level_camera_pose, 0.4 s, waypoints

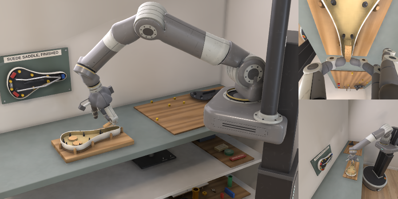R -171 716 1549, 30 93 20, -52 -1 85, 10, tips 0 -19 158, 30 108 171, 0 14 160, -30 96 176. Base. Camera 803, 0 37 93, 100 1 0
R457679637530593520448499585010t500500500i500500500m500500500r500500500 B500500500

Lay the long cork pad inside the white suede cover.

R458681637531593520448499585000t500507496m500491495
